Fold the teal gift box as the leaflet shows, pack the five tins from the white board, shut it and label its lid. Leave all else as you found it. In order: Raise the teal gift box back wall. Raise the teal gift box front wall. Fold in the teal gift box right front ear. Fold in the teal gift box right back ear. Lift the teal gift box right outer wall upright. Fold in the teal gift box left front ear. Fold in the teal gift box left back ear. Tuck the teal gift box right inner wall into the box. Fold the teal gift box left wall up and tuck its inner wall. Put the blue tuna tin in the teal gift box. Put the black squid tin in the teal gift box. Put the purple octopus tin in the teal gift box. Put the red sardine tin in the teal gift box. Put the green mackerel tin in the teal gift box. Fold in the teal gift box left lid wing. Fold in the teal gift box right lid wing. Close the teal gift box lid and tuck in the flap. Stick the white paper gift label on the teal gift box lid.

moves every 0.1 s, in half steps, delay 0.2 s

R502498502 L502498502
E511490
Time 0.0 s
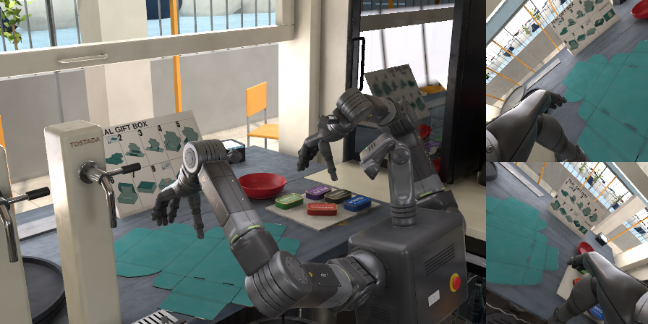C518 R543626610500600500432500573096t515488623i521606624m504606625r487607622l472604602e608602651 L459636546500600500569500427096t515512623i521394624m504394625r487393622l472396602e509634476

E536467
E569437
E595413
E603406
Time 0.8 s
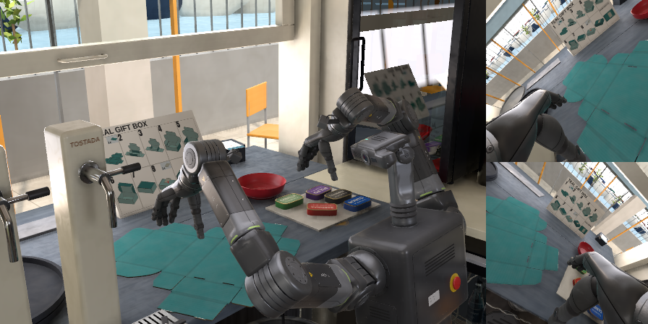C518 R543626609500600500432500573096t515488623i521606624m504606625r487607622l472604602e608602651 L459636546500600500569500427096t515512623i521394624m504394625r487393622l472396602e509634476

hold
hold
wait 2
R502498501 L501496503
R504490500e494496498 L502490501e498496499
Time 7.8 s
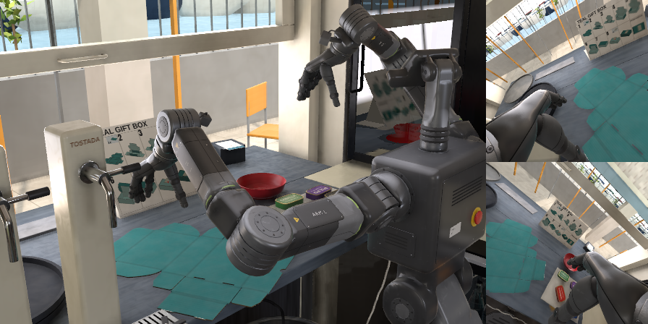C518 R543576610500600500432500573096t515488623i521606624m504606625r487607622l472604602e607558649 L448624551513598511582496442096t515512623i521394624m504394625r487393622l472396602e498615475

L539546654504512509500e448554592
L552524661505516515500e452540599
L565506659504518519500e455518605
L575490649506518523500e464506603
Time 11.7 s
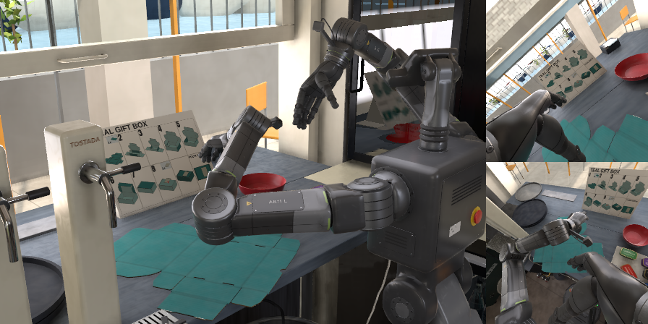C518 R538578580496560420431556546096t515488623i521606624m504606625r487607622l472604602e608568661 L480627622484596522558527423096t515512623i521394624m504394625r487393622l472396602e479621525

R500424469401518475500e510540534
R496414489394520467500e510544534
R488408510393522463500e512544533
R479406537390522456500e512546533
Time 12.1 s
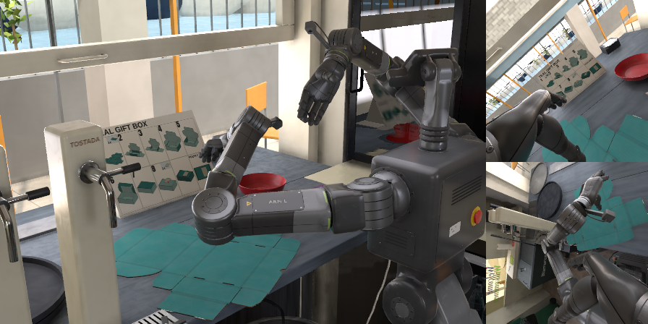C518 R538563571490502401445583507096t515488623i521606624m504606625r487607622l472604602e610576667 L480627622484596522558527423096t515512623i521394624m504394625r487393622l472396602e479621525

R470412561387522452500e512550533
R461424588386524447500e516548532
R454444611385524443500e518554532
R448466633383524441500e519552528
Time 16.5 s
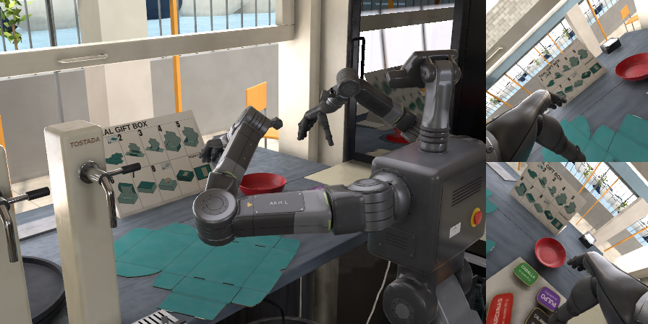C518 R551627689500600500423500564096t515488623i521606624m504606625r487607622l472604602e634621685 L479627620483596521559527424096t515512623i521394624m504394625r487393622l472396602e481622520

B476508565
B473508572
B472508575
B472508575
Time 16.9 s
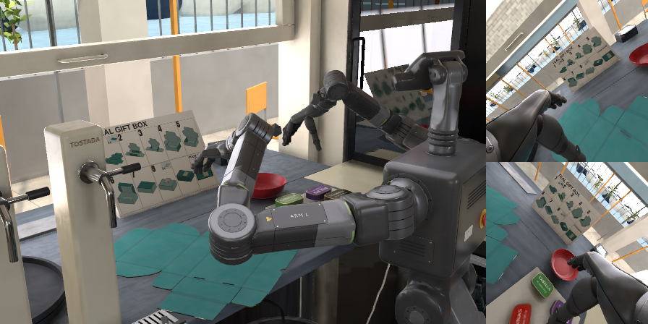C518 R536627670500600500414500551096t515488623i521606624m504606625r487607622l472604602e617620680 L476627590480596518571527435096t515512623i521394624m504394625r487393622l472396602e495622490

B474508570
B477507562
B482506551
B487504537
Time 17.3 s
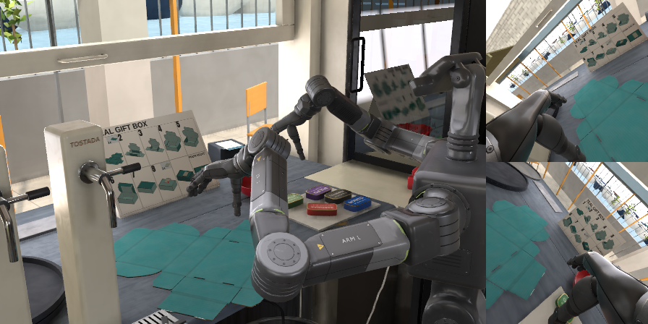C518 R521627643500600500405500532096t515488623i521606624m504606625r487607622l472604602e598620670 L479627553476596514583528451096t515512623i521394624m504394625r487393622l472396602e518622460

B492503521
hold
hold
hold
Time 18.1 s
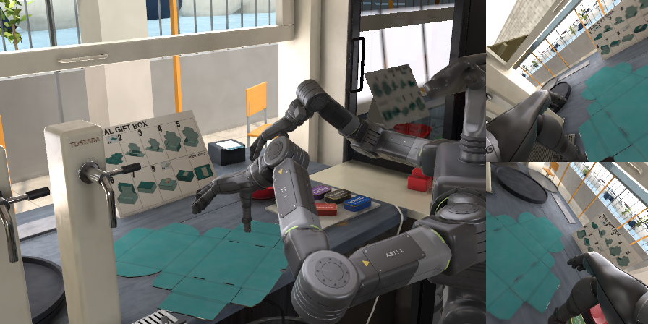C518 R515627631500600500403500523096t515488623i521606624m504606625r487607622l472604602e592621666 L483627537475596512587527459096t515512623i521394624m504394625r487393622l472396602e527622451

E529508
E562517
E593525
E609528
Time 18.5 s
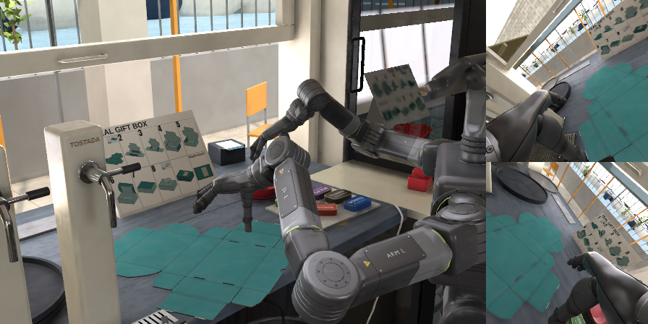C518 R516627631500600500403500523096t515488623i521606624m504606625r487607622l472604602e592621666 L483627537475596512587527459096t515512623i521394624m504394625r487393622l472396602e527622451

E602526
E575519
L502498499
hold
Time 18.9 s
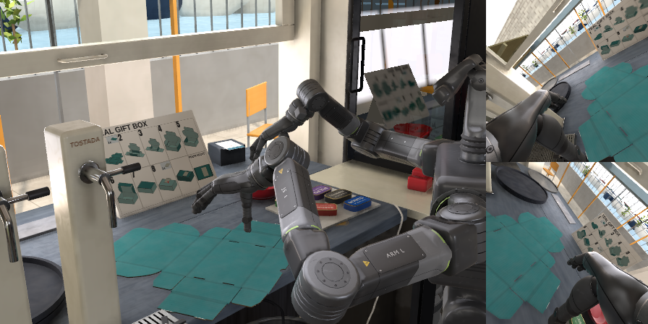C518 R516627631500600500403500523096t515488623i521606624m504606625r487607622l472604602e592621666 L483627537475596512587527459096t515512623i521394624m504394625r487393622l472396602e527622451

hold
hold
hold
R502498499
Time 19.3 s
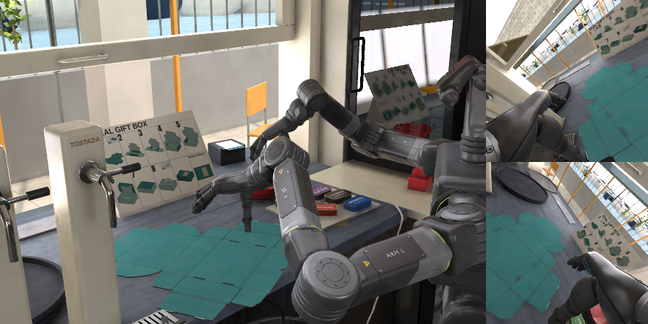C518 R516627631500600500403500523096t515488623i521606624m504606625r487607622l472604602e592621666 L483627537475596512587527459096t515512623i521394624m504394625r487393622l472396602e527622451

hold
Rm500498500
Ri498500500m500481499r500489501l500498501
Ri496500500m500456485r500458494l502476507
Ri495500500m502444462r502436467l506446496
Rm502457456r503448447l507438468
Ri498500500m502481468r502477454l504461454
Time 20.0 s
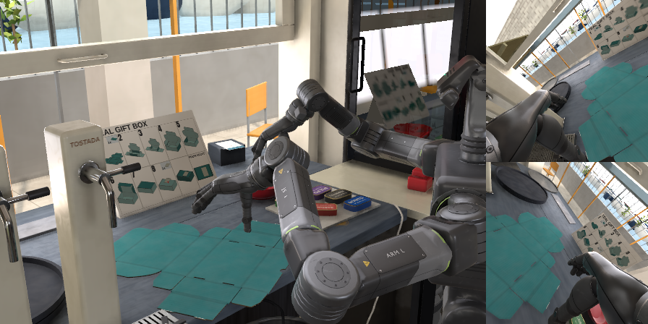C518 R516627631500600500403500523081t515488623i517606624m504562610r488564615l474579609e592621666 L483627537475596512587527459096t515512623i521394624m504394625r487393622l472396602e527622451

Rr501497475
Rm500499494r500500493l500500485
Rm500500495r500500498l501500497
Rr500500498l501500498 Lt507496501i500497499m500499500
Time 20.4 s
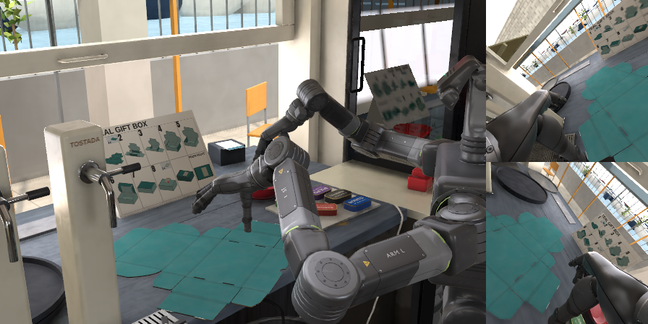C518 R516627631500600500403500523072t515488623i516605624m506543578r490540568l478539563e592621666 L483627537475596512587527459096t515512623i521394624m504394625r487393622l472396602e527622451

Rl501500498 Lt537473501i501491496m500491499r500496499
Lt558443487i503475486m500478495r499487495l497496497
Rl500500498 Lt551418467i505470479m500461483r496472485l494491493
Lt512411453i505470475m500464479r495469480l490484486
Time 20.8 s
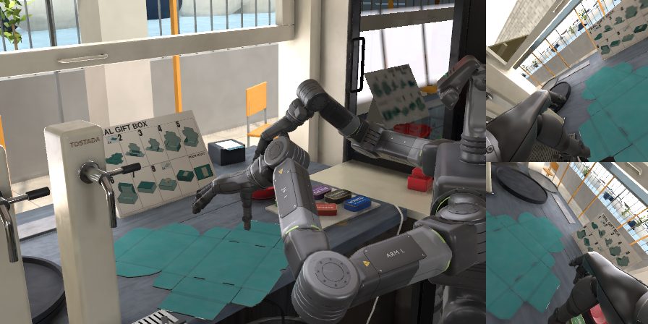C518 R516627631500600500403500523072t515488623i516606624m506544574r490540566l479539561e592621666 L483627537475596512587527459090t551489624i522386620m504384624r487388620l471395602e527622451

Lt487437463i503484485l491484485
Lt479467481i501495494m501491491r499491492l494492492
Lt486490496i499501501m500499499l497497497
Lt495505505i493524518m500526518r500510508l499501500
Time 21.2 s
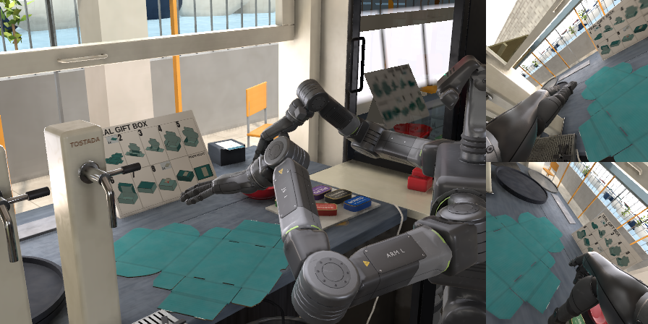C518 R516627631500600500403500523072t515488623i516606624m506544574r490540566l478539560e592621666 L483627537475596512587527459032t564401577i526360601m504348604r483358601l462381590e527622451

Lt492521511i491557526m499573519r502552520l502523512
Lt484535511i493578519m501600485r506591498l510563506
Lt471544501i497561506m502579455r507587459l515576477
Lt472538496m502537456r504550450l512553456
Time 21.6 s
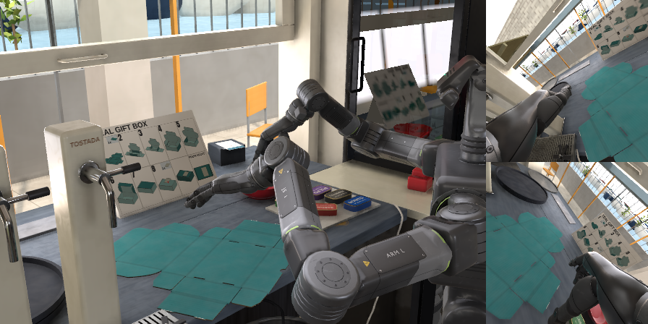C518 R516627631500600500403500523072t515488623i516606624m506544574r490540566l478539560e592621666 L483627537475596512587527459000t551417587i517413628m504420622r486410620l465409605e527622451

Li500511498l508518463
Lt490511496i500503499m501502493l503501484
Lt496503496i500503499m500500496r500500494l501500495
R489516504499502498500t500506501i500495501 L483514506t498502497i500505498m500500497r500500496l500500498
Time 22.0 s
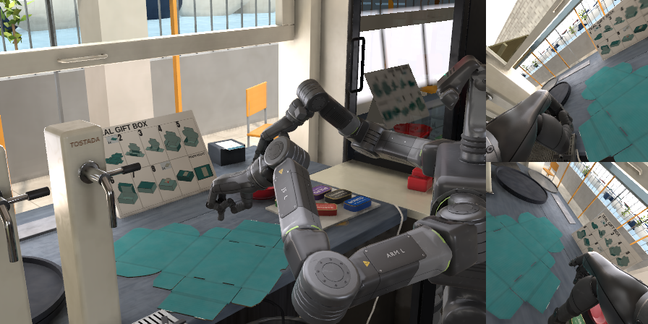C518 R516627631500600500403500523072t515488623i516606624m506544574r490540566l478539560e592621666 L483627537475596512587527459000t524454583i517447626m506457578r490460570l478461562e527622451

R468544513498506494500t500511501i500489501 L454538515500498500500
R449568519497510491500t500512501i500489501 L430560525i501504499
R443574519497512491500t500511500i499487496 L421564528500498500500t499500500i500501500
R445574518497512491500t500510494i499486487 L420564527501498502500
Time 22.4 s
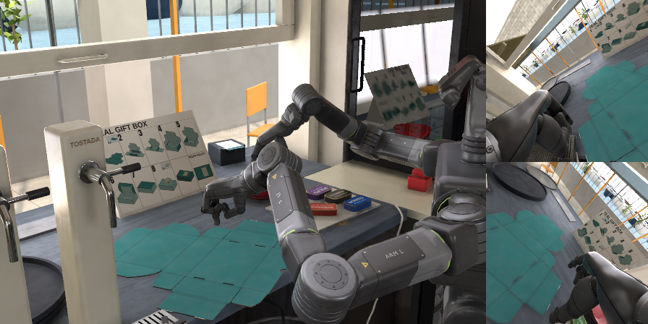C518 R510634633504600499404504526057t515498624i516595625m506544574r490540566l478539560e590623664 L475633539475596511587527460000t522456580i517452624m506457575r490460566l478461560e526625454

R449572519497512491500t500512487i501486483 L422562526501496502500
R453572518497510492500t500511484i501490487 L426564525501496502500
R455572517498510494500t501509487i501497494 L429564526e489524542
R461572515498508494500i500497498 L435566522501498502500e491522537
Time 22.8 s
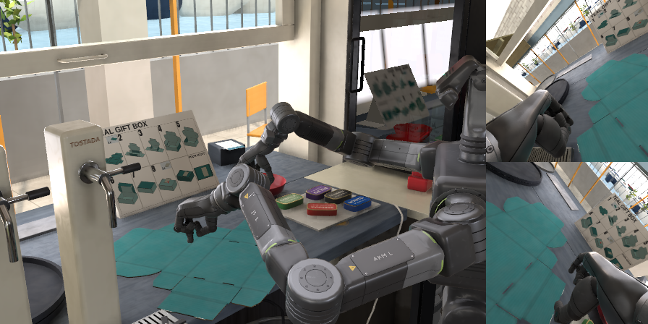C518 R500649637511599496406512533033t516513613i516578609m506544574r490540566l478539560e585628660 L459646545476596511588527461000t521456580i517452625m506457575r490460566l478461560e523631461

R465570514499506496500t500503497 L445568518e494524534
R474568511499504498500t500502499i500499500 L460572513501498502500e499532528
R481564506500504500500t500504499i500497499m500500499r500500499l500500499 L474572511e503532520
R487566504t500501500i500499500m501500500r500500501l501500500 L485572507e503532516
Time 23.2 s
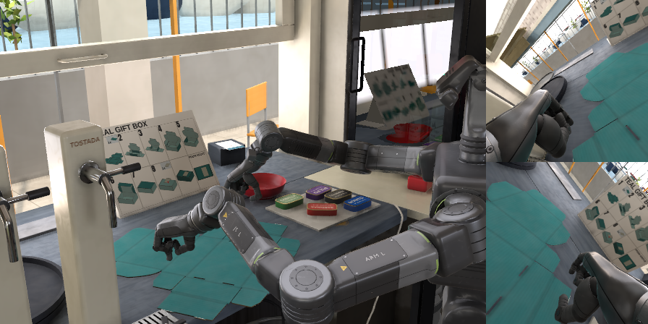C518 R492663639514599494408515537026t516518606i516575607m506544574r490540566l478539560e581633656 L447660548475596510589527462000t521456580i517452625m506457575r490460566l478461560e522636467

R489564504t500502500i500497500m500500499r500500499l500500499 L489572506e504530513
R494548502500500500500t500499501i500501501m500500501r500500501l501500500 L494556502
R499524503 L498528501
hold
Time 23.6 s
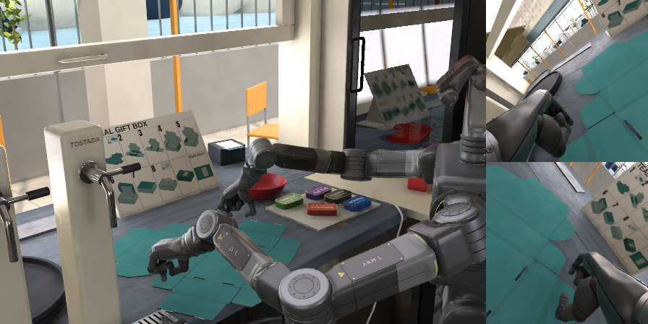C518 R489676640515599494409516538023t516520606i517573607m506544574r490540565l479539559e581638654 L445674550475596510589527463000t521456580i517452625m506457575r490460566l478461560e523641470

hold
hold
hold
hold
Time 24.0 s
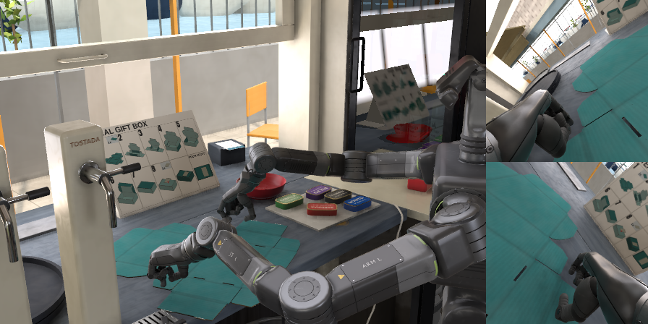C518 R489677641514599494409516538025t516519607i517574608m506544575r490540566l479539559e581639654 L444675549475596510589527463000t521456580i517452625m506457575r490460566l478461560e523642470

L500496500
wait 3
L502498499
R502502499 L502504499
R504508499 L504508499
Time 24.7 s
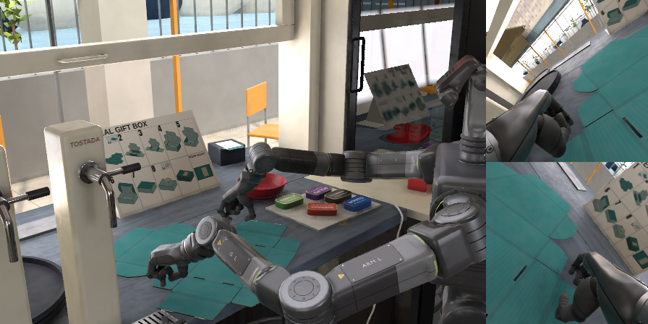C518 R489677641514599494409516538025t516519607i517574608m506544575r490540566l479539559e581639654 L444675550475596511589527463000t521456580i517452625m506457575r490460566l478461560e523642470

R504512499 L504510499
R504510499 L504510499
R502508499 L502510499
R502510499 L502510499
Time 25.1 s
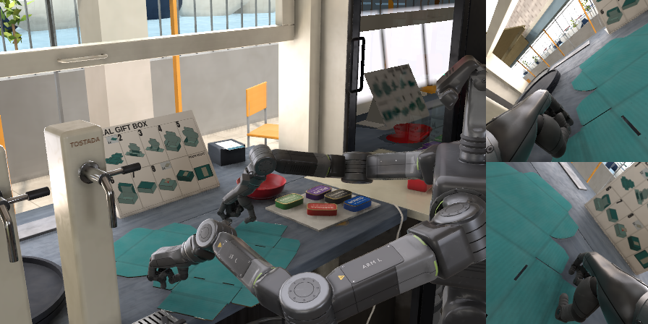C518 R490679640514599494409516538025t516519607i517574608m506544575r490540566l479539559e581640654 L444677549475596511589527463000t521456580i517452625m506457575r490460566l478461560e523643470

R502510499 L502510499
R502510499 L502510499
R502510499 L502508499
R504510499 L502508499
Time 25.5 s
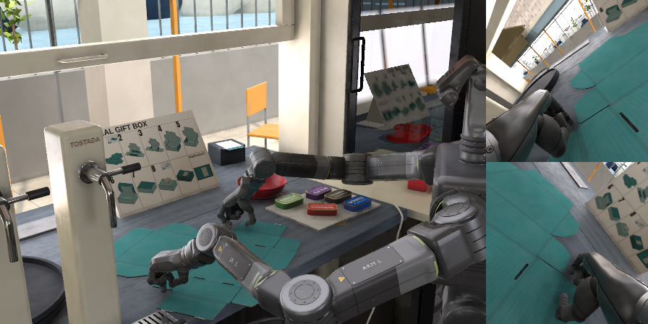C518 R489681640514599494409516538025t516519607i517574608m506544575r490540566l479539559e581641654 L444679550475596511589527463000t521456580i517452625m506457575r490460566l478461560e524644470

R502498499 L502498499
hold
hold
hold
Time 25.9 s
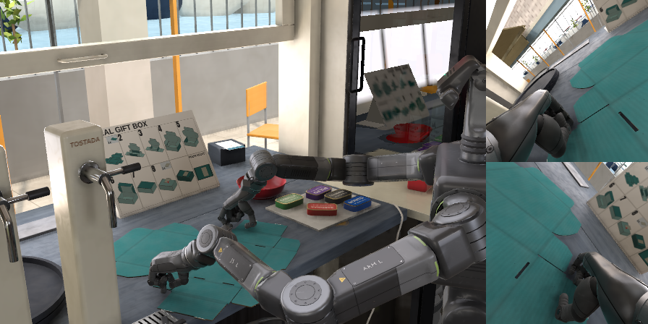C518 R489682640514599494409516538025t516519607i517574608m506544575r490540566l479539559e581641653 L444679550475596511589528463000t521456580i517452625m506457575r490460566l478461560e524644470

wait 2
R504498501 L504498499i500501500
R504502501 L506498498
R506504500 L508500497
R511502496 L511500496
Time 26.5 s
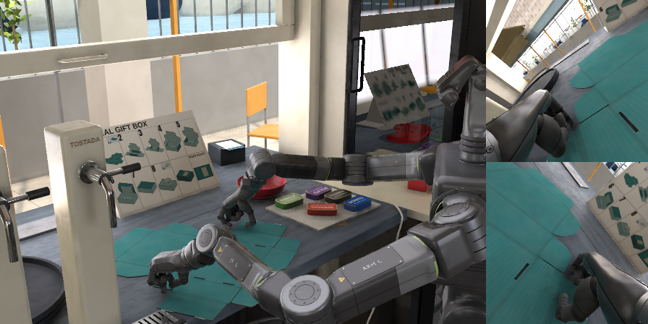C518 R490682640514599494409516538025t516519607i517574608m506544575r490540566l479539559e581641654 L444679550475596511589527463000t521456580i517452625m506457575r490460566l478461560e524644470

R519500494 L517500494
R522498491500502500500 L515500495500502500500
R526498489500504500500 L510500499500504500500
R534498487500508500500 L509500501500508500500
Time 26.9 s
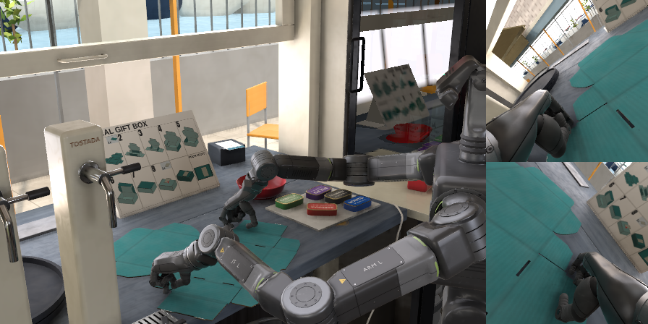C518 R492683640514599494409515539025t516519607i517574608m506544575r490540566l479539559e584642655 L446680549475596511589528463000t521456580i517453624m506457575r490460566l478461560e525645468

R544498485500510500500 L509498501500512500500i500499500
R549498482500512500500i500499500 L511498503500512500500
R551498481499512498500 L512498504500512500500
R548498480499512498500 L512498504500512500500
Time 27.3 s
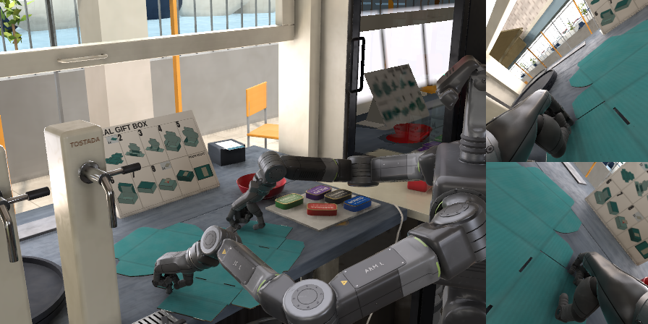C518 R498682637514599493411515543025t516519607i516575608m506544575r490540566l479539559e588644658 L448680549475596512586528457000t521456580i517453624m506457575r490460566l478461560e525644466

R548498480500512500500 L511498503500514500500
R548498480500512500500 L512498504500514500500
R550498479500514500500 L512498504500514500500
R547498478499514498500e516502509 L513498506500512500500i499497501
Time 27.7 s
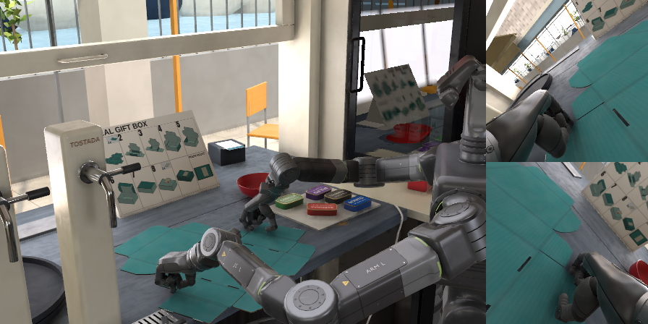C518 R508683633513599492415515551025t516519607i516574608m506544575r490540566l479539559e593646661 L450680550476596514582528450000t521456580i518454624m506457575r490460566l478461560e525644465

R547498478499512498500 L514498504500512500500
R547498478499512498500 L515498506502512499500i499496501
R547500478500512500500 L515498506502512499500
R547500478500512500500 L515498506500512500500
